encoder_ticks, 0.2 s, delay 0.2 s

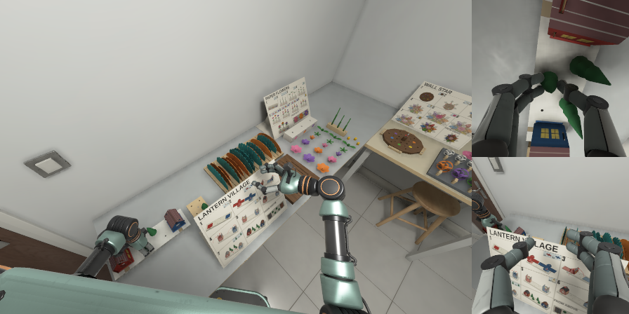R joints 2 -2 105 59 -78 25, 507 -29 342, 35 85 -39, 92 -38 0, 50, tips 0 -34 146, 12 33 146, -12 33 147. L joints -21 30 91 26 -70 -123, 286 422 50, 0 6 -100, 57 82 5, 19, tips 0 18 146, 12 -18 146, -12 -17 147. Torso joints 938. Base. Camera 129 11 895, 64 8 -77, 13 -99 0
2075,2029,3241,2723,1166,2330,50,0,-34,146,12,33,146,-12,33,147,1808,2385,3087,2340,1250,650,19,0,18,146,12,-18,146,-12,-17,147,938,0,0,2048

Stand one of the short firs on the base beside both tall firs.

2075,2028,3241,2723,1166,2330,50,0,-34,146,12,33,146,-12,33,147,1807,2385,3087,2340,1250,651,32,0,26,145,12,-25,146,-12,-25,146,938,0,0,2048
